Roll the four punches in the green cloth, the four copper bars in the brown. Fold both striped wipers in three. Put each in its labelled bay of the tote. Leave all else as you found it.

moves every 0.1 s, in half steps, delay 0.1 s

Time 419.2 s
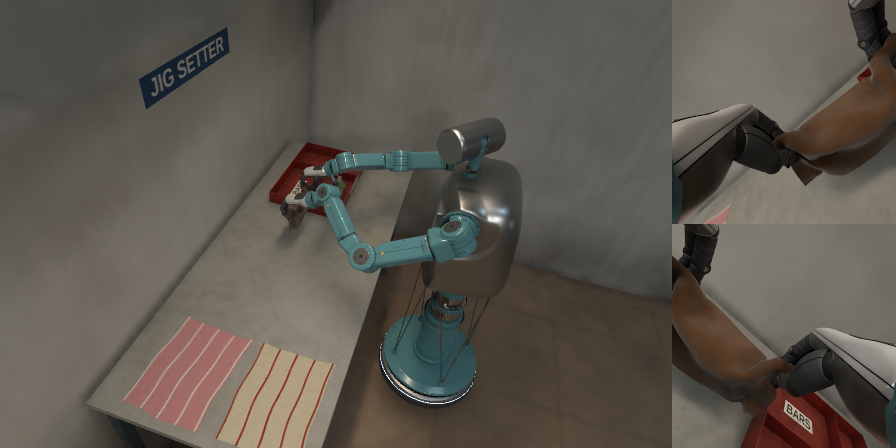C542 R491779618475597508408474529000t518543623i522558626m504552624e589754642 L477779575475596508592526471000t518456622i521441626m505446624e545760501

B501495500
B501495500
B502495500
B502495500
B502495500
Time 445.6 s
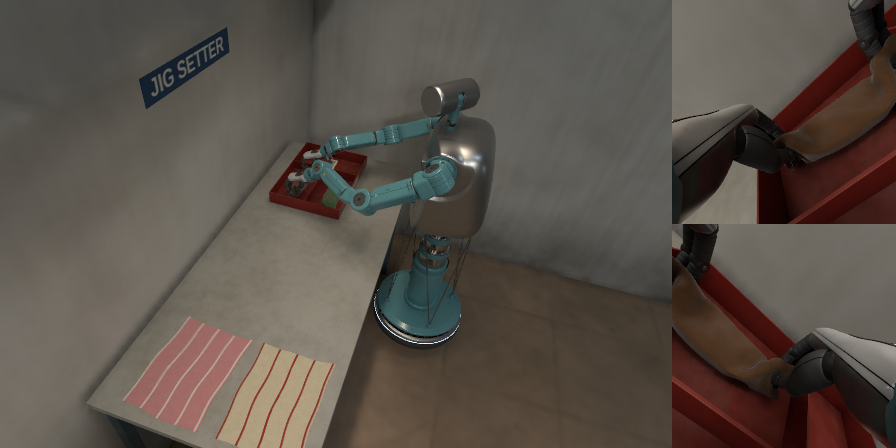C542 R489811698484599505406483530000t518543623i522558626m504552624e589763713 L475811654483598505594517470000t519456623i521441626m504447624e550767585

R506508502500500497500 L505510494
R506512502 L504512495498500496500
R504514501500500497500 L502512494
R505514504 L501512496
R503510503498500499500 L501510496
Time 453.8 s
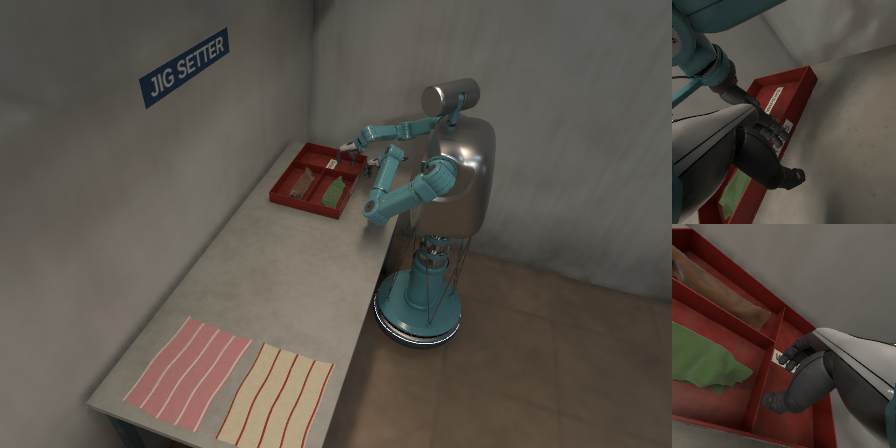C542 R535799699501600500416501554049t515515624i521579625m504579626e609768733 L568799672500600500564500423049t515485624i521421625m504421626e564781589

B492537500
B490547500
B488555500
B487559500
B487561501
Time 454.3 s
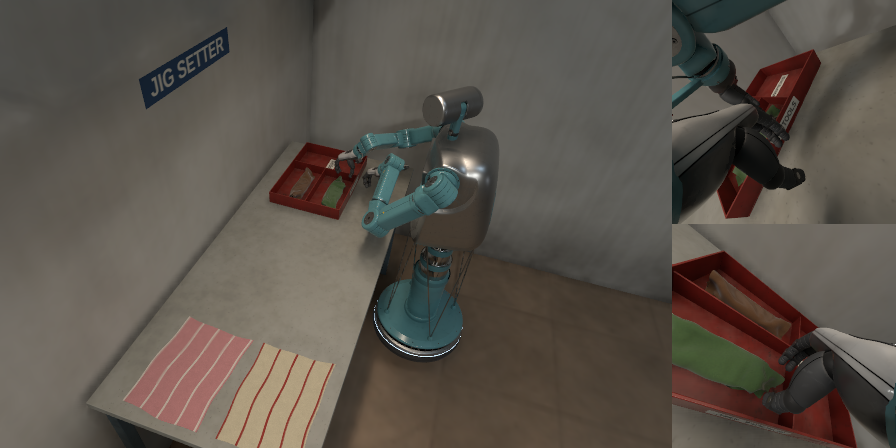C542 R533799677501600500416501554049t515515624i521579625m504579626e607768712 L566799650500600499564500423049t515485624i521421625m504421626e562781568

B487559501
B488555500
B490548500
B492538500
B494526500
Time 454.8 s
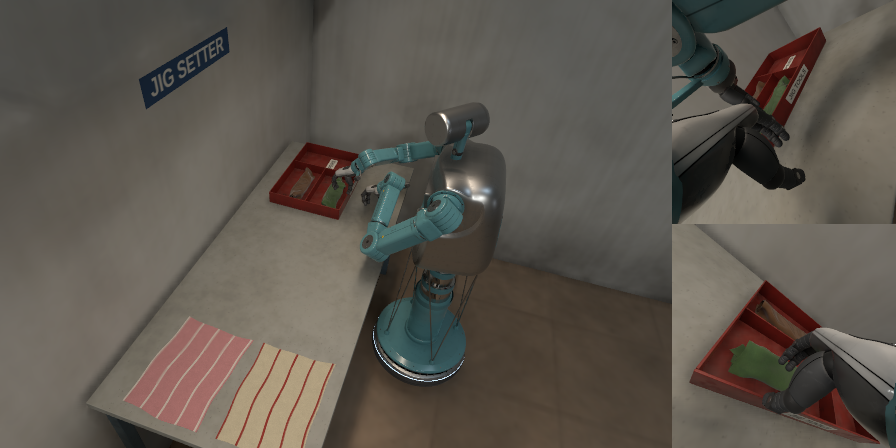C542 R530799645501600500416501554049t515515624i521579625m504579626e603768680 L563799618500600500564500424049t515485624i521421625m504421626e558781536

B497514500
B499505500
B501506502
B502513505
B503522508
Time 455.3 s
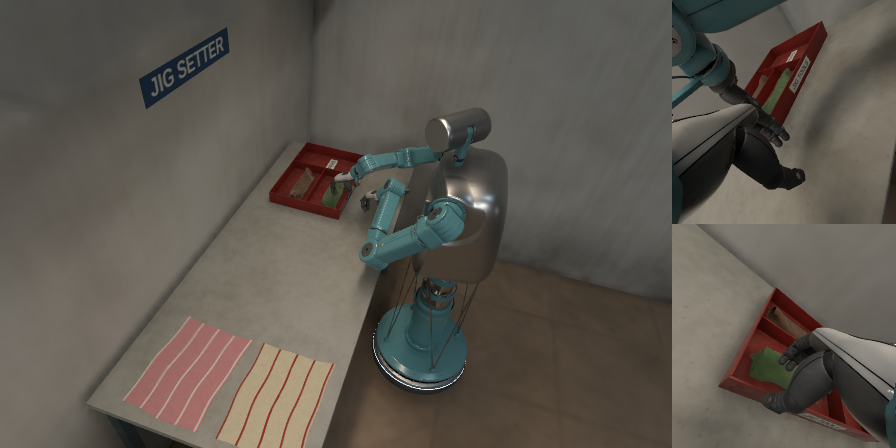C542 R529799637501600500416501554049t515515624i521579625m504579626e602768671 L562799610500600500565500424049t515485624i521421625m504421626e557781527

B503530511
B504537513
B505543515
B505549517
B506554519
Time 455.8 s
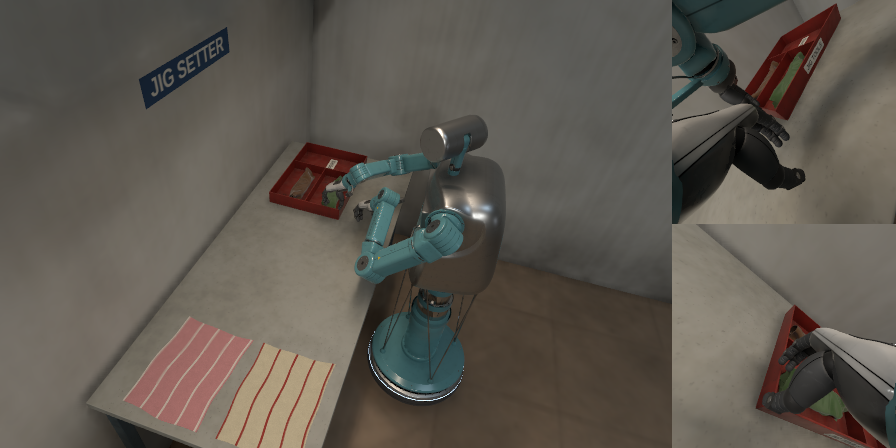C542 R518799616501600500413501550049t515515624i521579625m504579626e590768654 L553799590500600500568500426049t515485624i521421625m504421626e552781508

B506558520
B506562522
B507565523
B507568524
B507570525
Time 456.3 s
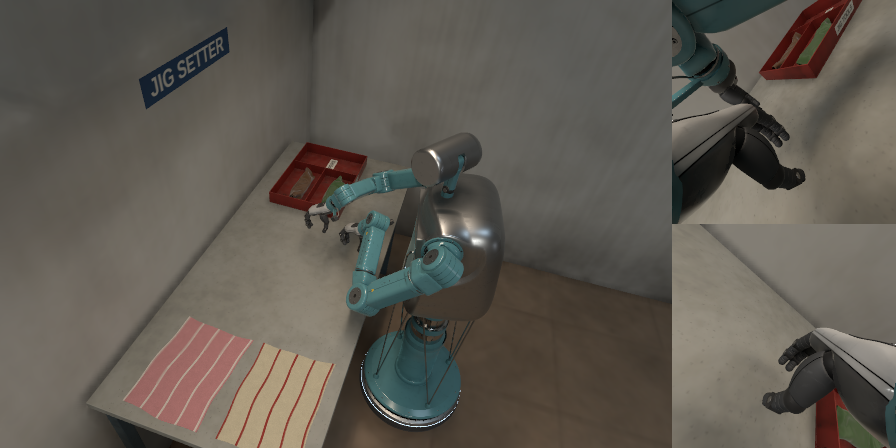C542 R502799576501600500410501543049t515515624i521579625m504579626e570768619 L538799553500600500573500432049t515485624i521421625m504421626e544781471

B507570525
B507570525
B507569525
B507568524
B507565523
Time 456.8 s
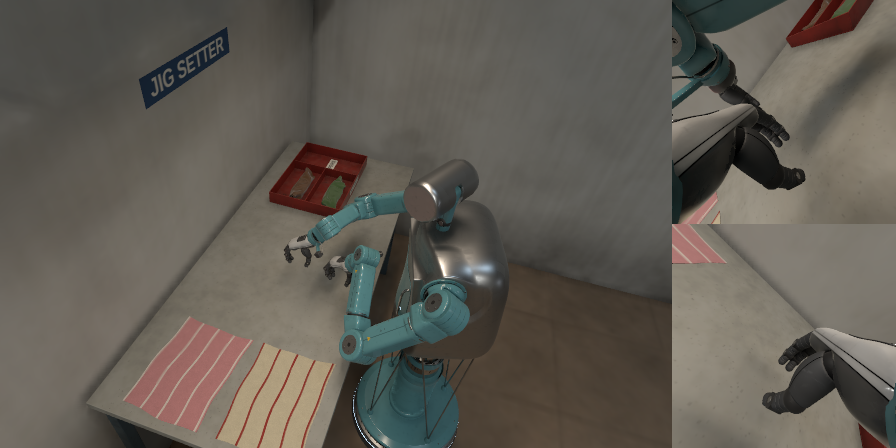C542 R486799527501600500406501534049t515515624i521579625m504579626e551768577 L525799507500600500580500440049t515485624i521421625m504421626e539781426

B507562522
B506558521
B506554519
B505549517
B505543515
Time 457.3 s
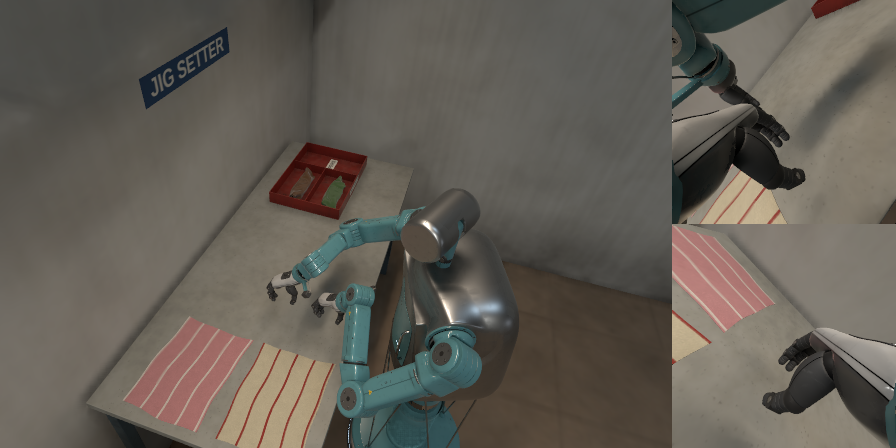C542 R477799483501600500403501526049t515515624i521579625m504579626e537768538 L517799467500600500584500446049t515485624i521421625m504421626e537781387

B504536513
B504529510
B503522508
B502515505
B501507503
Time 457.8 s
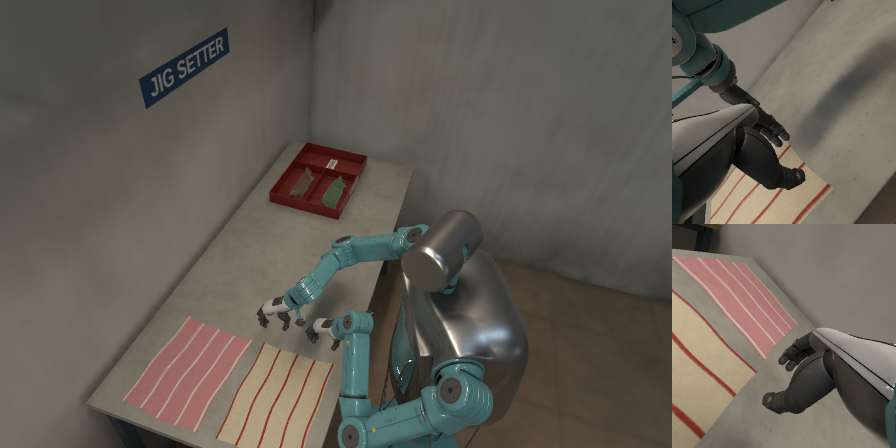C542 R473799458501600500402501522049t515515624i521579625m504579626e530768516 L514799444500600500587500450049t515485624i521421625m504421626e538781365

hold
hold
hold
hold
hold
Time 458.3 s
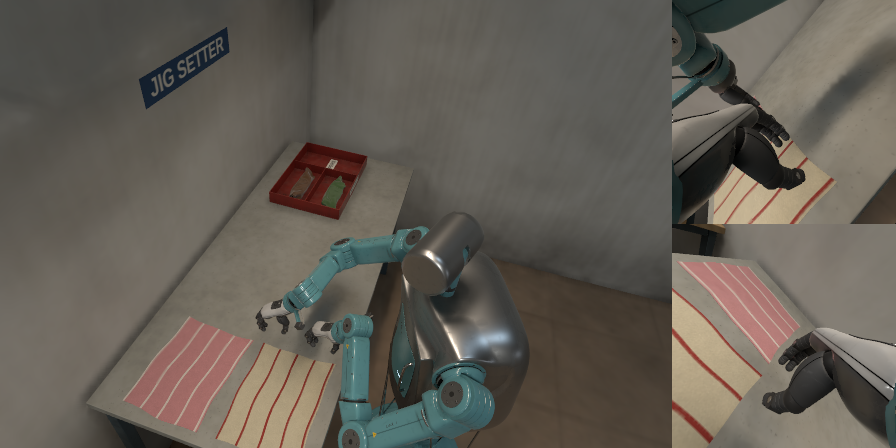C542 R473799456501600500402501521049t515515624i521579625m504579626e530768514 L513799442500600500587500451049t515485624i521421625m504421626e538781363

hold
R500504497 L498504499
R500512494 L498512496
R498522490 L497524492
R498532487 L496532489
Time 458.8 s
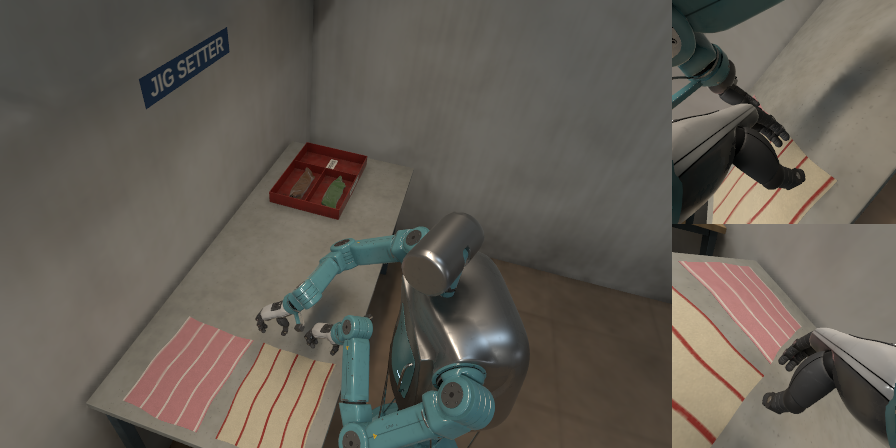C542 R473800455501600500402501521049t515515624i521579625m504579626e530769514 L513800441500600500587500451049t515485624i521421625m504421626e538782363

R498536487499502502500 L496536486
R498538487 L496538489
R498538490 L497540492
R499540492 L498540493
R498540493502500501500 L500538494
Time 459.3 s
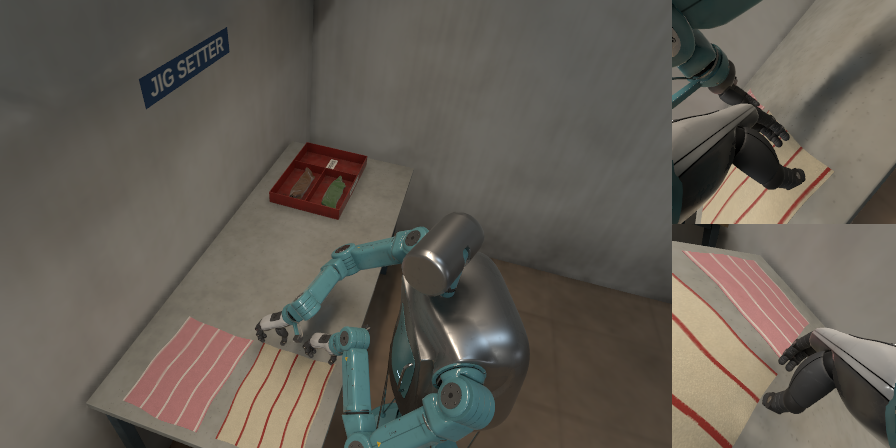C542 R472810452500600500402500522049t515515624i521579625m504579626e531772511 L512810439500600500587500451049t515485624i521421625m504421626e541784358

R500538494 L500536497
R500528497 L500530497
R500518500 L500518500
L500508500
hold
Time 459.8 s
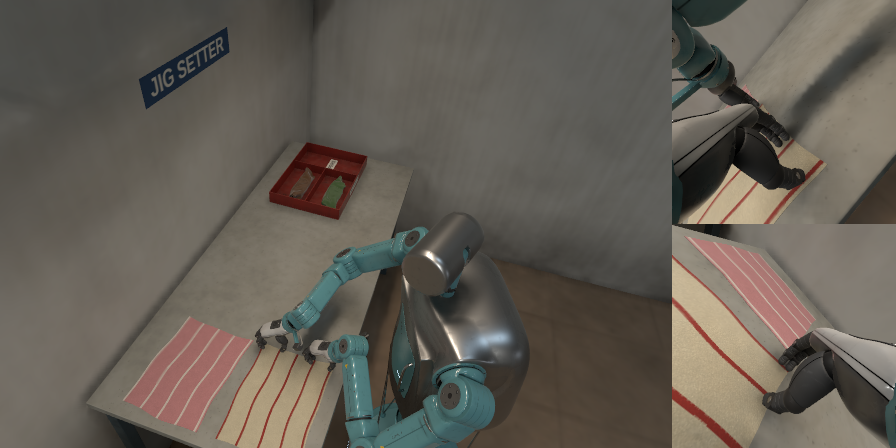C542 R472817451500600500402500522049t515515624i521579625m504579626e533775509 L512817438500600500587500451049t515485624i521421625m504421626e545786355

R500500500
hold
L500500500
R500504500 L498504499
R500508500 L498510496
R500514500 L498514496
R500516500 L500516497
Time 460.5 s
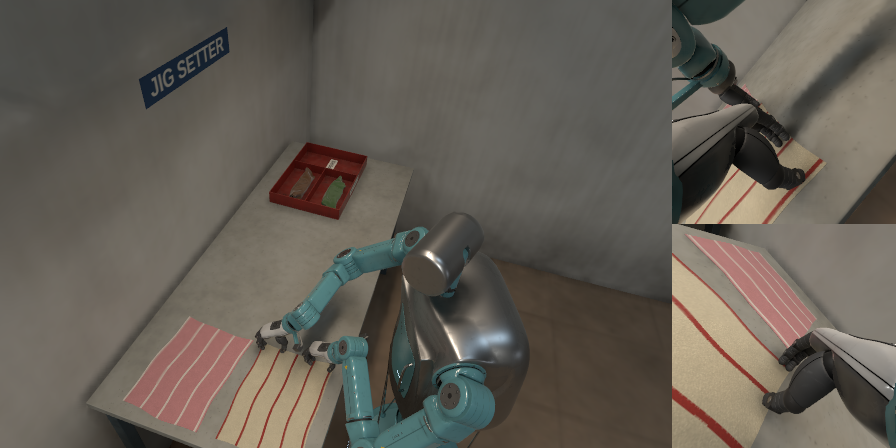C542 R472819451500600500403500522049t515515624i521579625m504579626e534776509 L512819438500600500587500451049t515485624i521421625m504421626e545787355

R501514498 L498516499
R501512498m501501500 L500516500
Lm500499500
R500510500 L501514498
L500512497i500499500m501498500
R500508500m500501500 L500510497
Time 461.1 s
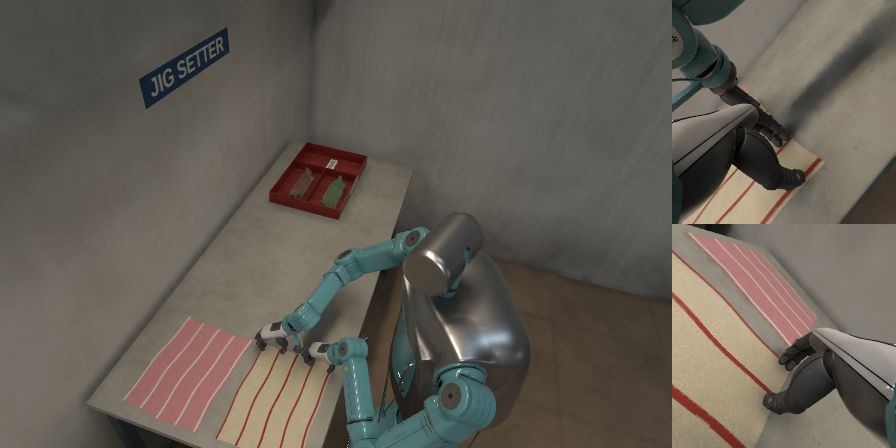C542 R472820451499600500403499522049t515515624i521579625m504579625e534776509 L512820438500600500587500451050t515486624i521422625m504422625e546787355

Li500499500
Rt501500501 Lm500498501
Rm500501501
hold
Rt501499500 Li500499501
Rt501500500 Lt501498501i500501501m500501501
R502508501t501507499i500496500m500498500 L498508499t501492500i500505500m500502500
R503508500t501514498i500491499m500496499 Lt501483498i500510498m500505499
R503508500t502521496i500487498m500493498 L497510500t502477495i499515497m500508498
R503508500t502522496i500488498m500492499 Lt501480495i499514497m500508498
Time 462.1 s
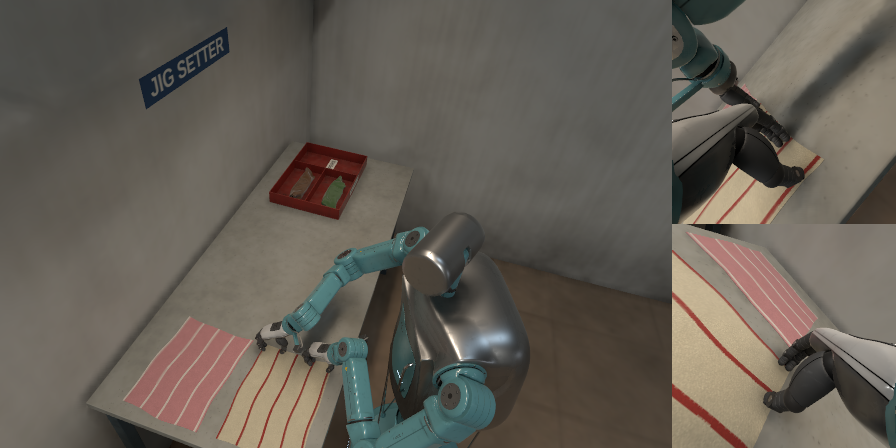C542 R472820451500600500402500522044t515518624i521575625m504577625e534776509 L511820438500600500587500451041t515480624i521424625m504423625e545787355

R502508501t502519496i500490498m500493499 L500508500t501489497i500511498m500507499
R502506501i500493499m500494500 L500508500t499513504i501497502m500500502
R502506501t500506499i500496500 L500508500i501494502
R497500500m500497501 L500500500500500500500t499514503i501493502
Ri500499501m500498501 Lt499509501i501494501m500497501
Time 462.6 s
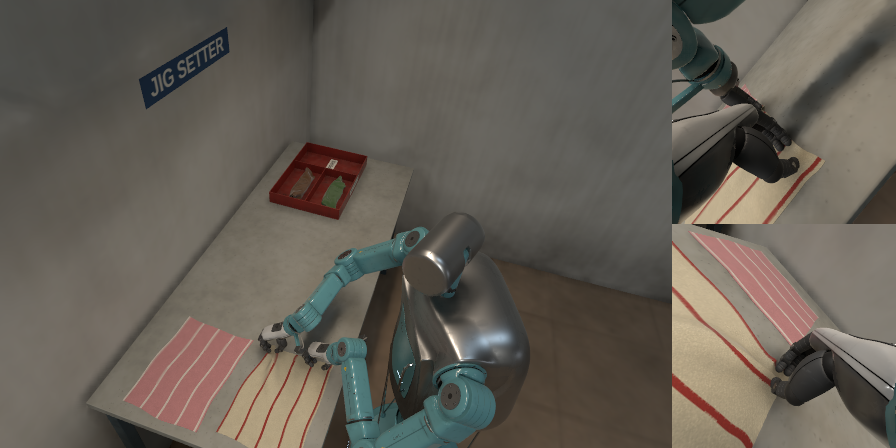C542 R473820451500600500402500522011t517538621i521561623m504566623e534777509 L511820438499600500587501451024t516470623i521432625m504431625e545787355

Rt500502500i500498500m500497500 Lt499508501i500495501
Rt500503500m500497500 Lt500506501i500496501
Rt500503500i500497500m500497500 Lm499498501
Rt499500500i500499500 Lm499499500
R500500500t500503500i500497500m500498500 Lt500497500i500504500m500504500
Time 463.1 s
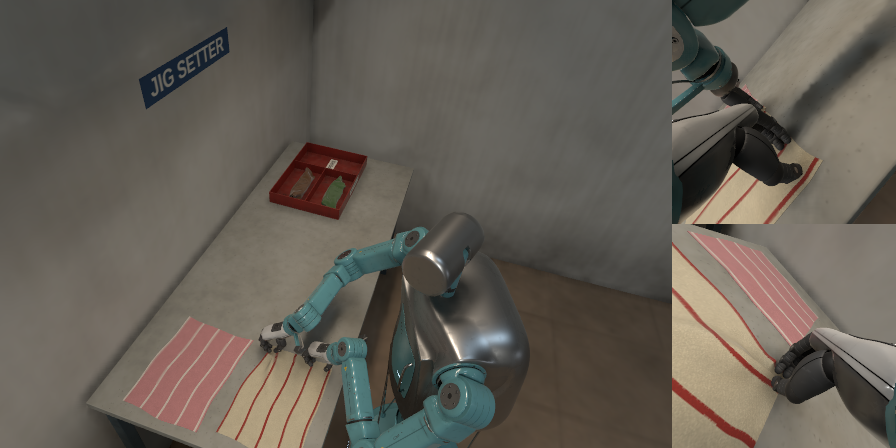C542 R473820451500600500402500522005t517540621i521558623m504562624e534776509 L511819438499600501587501451035t515478624i521427626m504428626e545787355

R500496500t501510497i499493498m500495499 L498500499t500495500i500507500m500506500
R498490499t501511497 L500494497t500495500i500507500
R500480497t500509497i500494498m500495499 L500484497t500495500i500507500m500506500
R498472496t501508497i500493498 L500474497t500496500i500507500m500506500
R498472496t499491504i501503502m500502502 L500472497t500496500i500507500m500506500
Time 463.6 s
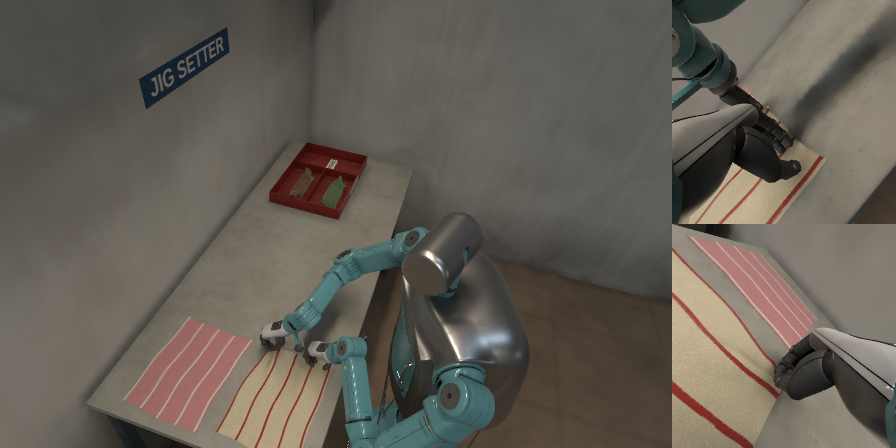C542 R473817450500600500403500522000t516546620i521555623m504556623e534776509 L511817438499600500587501451022t515472624i521436626m504435626e545787355

R500482497t499494504i500501502m500500503 L498484499t500496500i500508499m500506499
Rt499496503i500500501m500499502 L498494499t500495500i500508499m500506499
Rt500502501i500497500m500496500 Lt500495500i500507500m500506500
Rt500504500i500496500m500495500 L500500500t500495500i500505500
R500500500t500503500i500496500m500495500 L500500500t500495500m500505500
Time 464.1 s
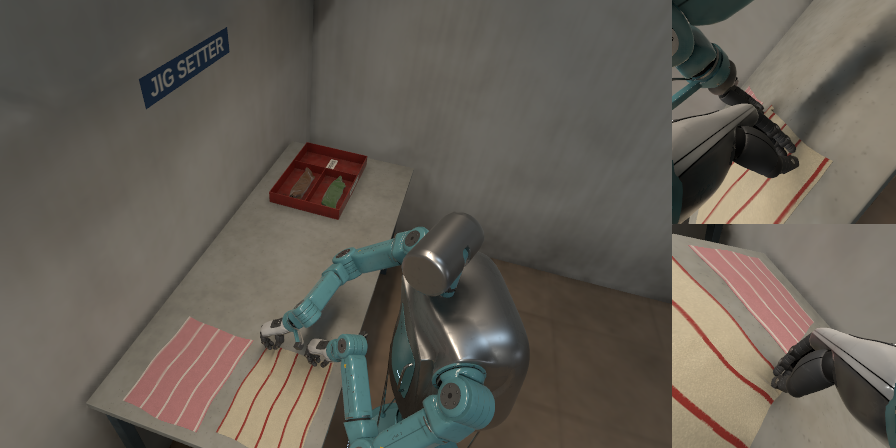C542 R472814450500600500402500522000t515541624i521555625m504554625e533775508 L510814437499600500587501451005t515465625i521447626m504445625e544786355

Rt500493500i500505500m500506500 Lt500502500i500491500m500494500
Rt500491500i500507500m500509500
Li500492500
hold
hold
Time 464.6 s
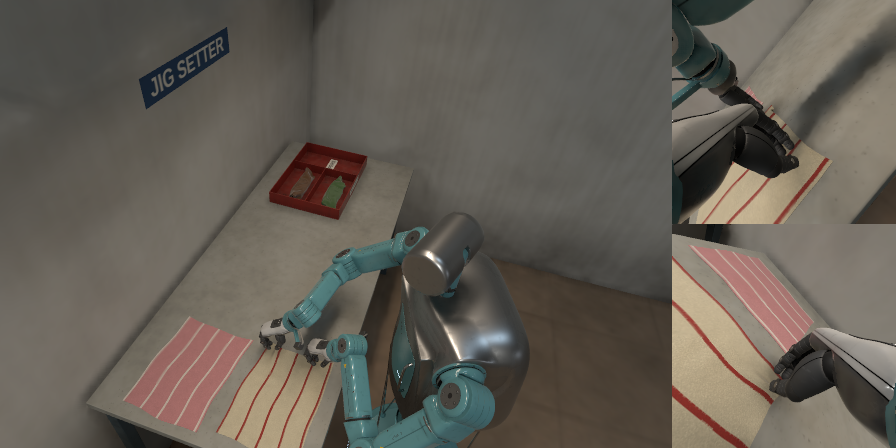C542 R472814450500600500402500522011t515534624i521560625m504560625e533775508 L510814437499600500587501451012t515466625i521440626m504440625e544786355

Lt500501500
Rt500497500i500503500m500503500 Lt500504500i500497500m500497500
hold
Rt500497500
hold
Rt500496500i500503500m500503500 Lt500503500i500497500m500497500
Ri500503500m500503500 Lt500503500i500496500m500497500
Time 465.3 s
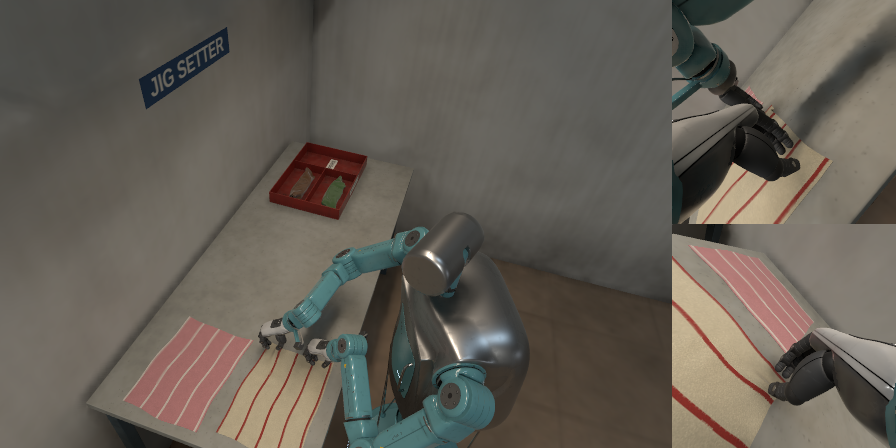C542 R472814450500600500402500522019t515530624i521563625m504564625e533775508 L510814437499600500587501451019t515470625i521437626m504437626e544786355

hold
hold
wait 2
Rt500497500i500503500m500504500 Lt500503500i500497500m500496500
hold
Ri500503500 Lt500503500
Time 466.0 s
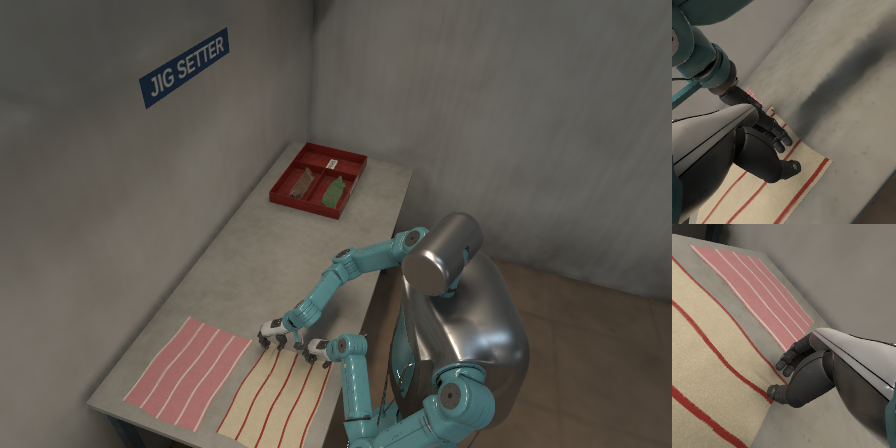C542 R472814450500600500402500522026t515526624i521567625m504567625e533775508 L510814437499600500587501451026t515473625i521432626m504433626e544786355

hold
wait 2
Rt501497500i500503500m500503500 Lt500503500i500497500m500497500
hold
Lt500503500
hold
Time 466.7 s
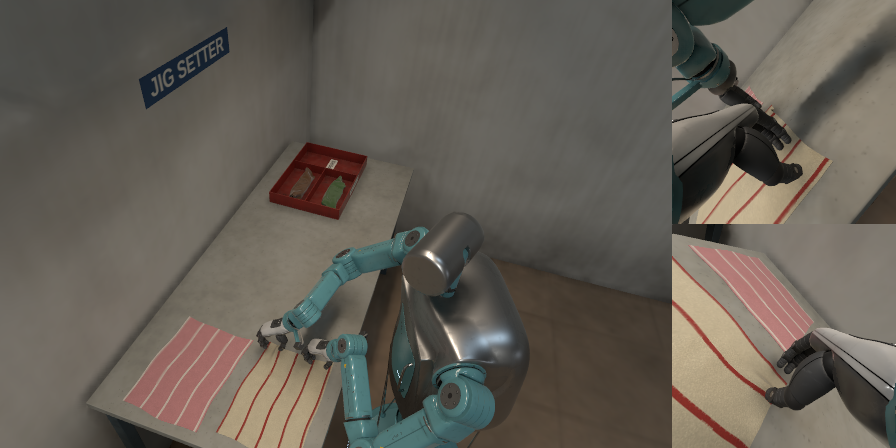C542 R472814450500600500402500522036t515522624i521573625m504573626e533775508 L510814437499600500587501451037t515479624i522427626m504427626e544786355

Rt500499500
hold
Rt500496500i500503500m500503500 Lt500503500i500497500m500497500
hold
hold
Ri500501500
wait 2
Rt500497500i500503500m500503500 Lt501504500i500497500m500497500
hold
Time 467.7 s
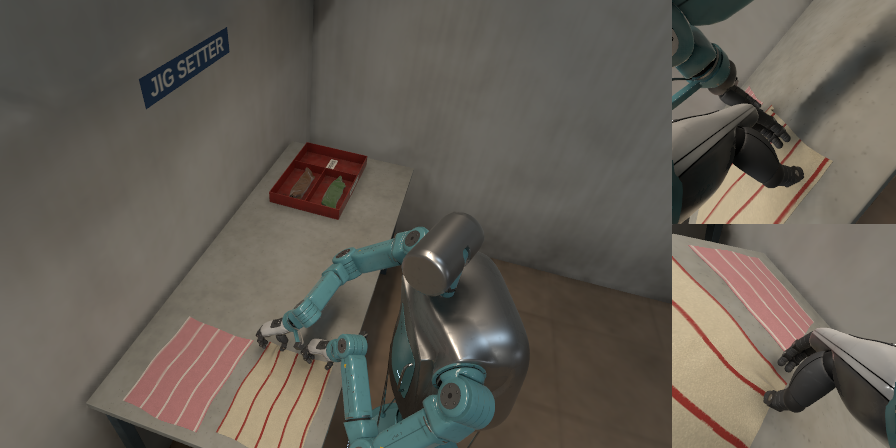C542 R472814450500600500402500522044t515517624i521576626m504576626e533775508 L510814437499600500587501451043t515482624i522424626m504424626e544786355

Ri500503500 Lt500503500
hold
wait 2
R502502501 L500502500
R502504501t500501500m500499500 L500504500
R504508501i500498500 L502508501
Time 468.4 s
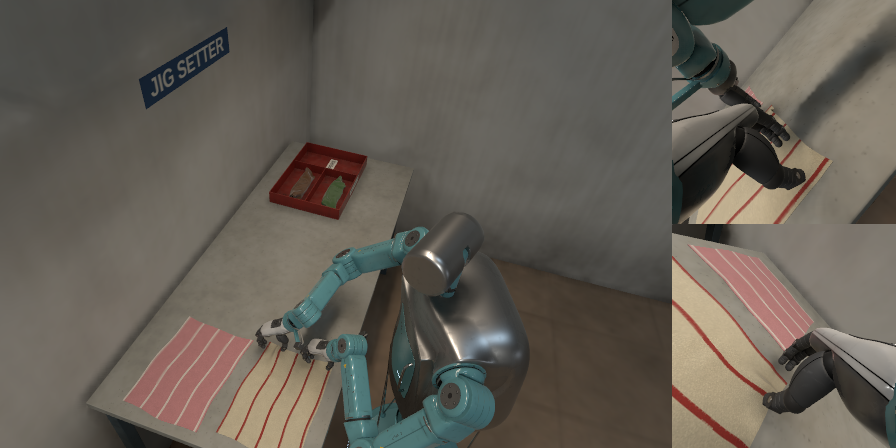C542 R473814450500600500402500522049t515515624i521579626m504579626e533775508 L510814437499600500587501451050t515485624i522421626m504421626e544786355

R506512502t500502500i500497500m500498500 L500510503
R507514504t500505500 L500512503
R507512504t500502500m500498500 L500512503
R507510504t500504499i500497499m500498499 L502508501
Rt500499500i500499500m500499500 L502504501498502499500
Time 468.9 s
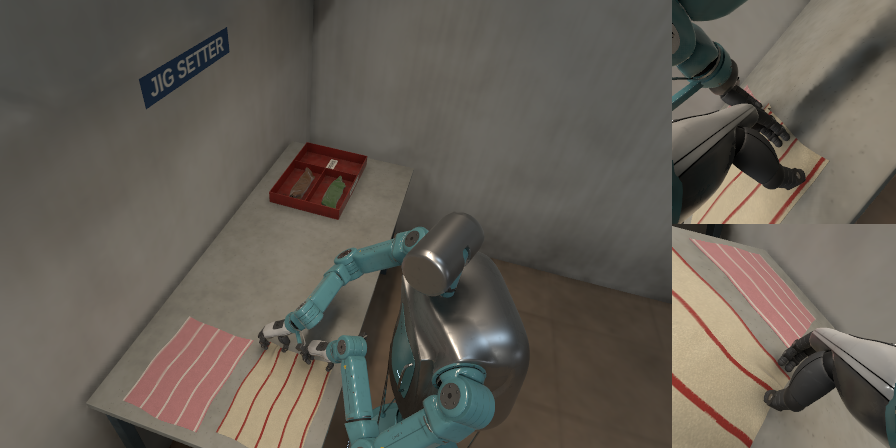C542 R474817451500600500402500522043t515518624i521576625m504577626e534776509 L510817438499600500587501451050t515485624i522421626m504421626e545787355

L500502500
Ri500501500 L500502500500500500500
hold
L500500500
hold
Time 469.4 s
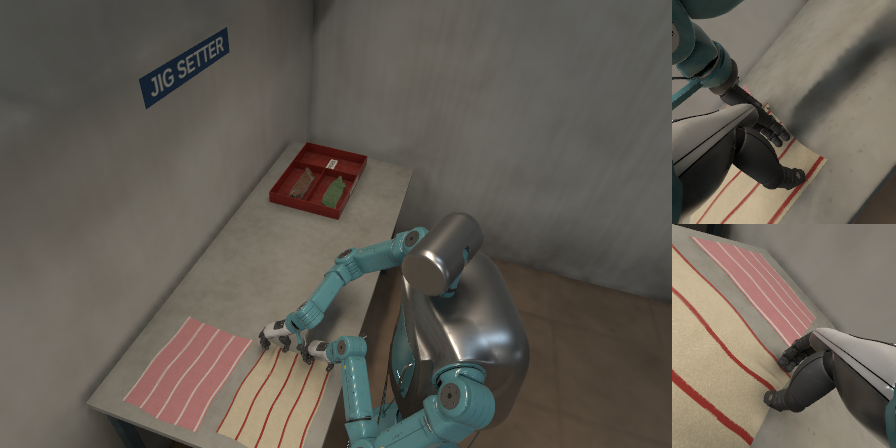C542 R475817451500600500402500522043t515518624i521576625m504576626e535776510 L511818438500600500587500450050t515485624i522421626m504421626e545787355

R500504500 L500502500
R500510500 L500510500
R500516500 L500516500
R500518500 L500518500
R500514500 L500516500
R503514500 L501516498i499499500
